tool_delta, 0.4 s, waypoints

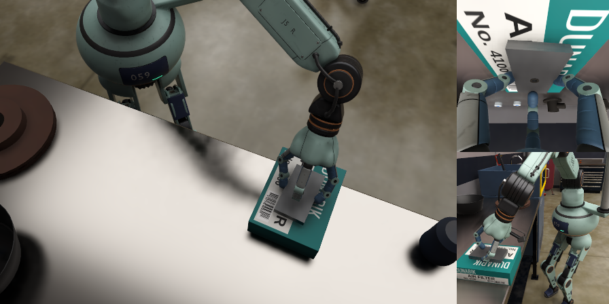R 144 731 350, -21 86 -47, 62 -26 -74, 47, tips 0 -40 146, 32 28 146, -10 6 138. Camera 811, 0 85 52, 100 0 0

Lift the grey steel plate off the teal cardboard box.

R496502491499501501485t500522494i479470489m500500501
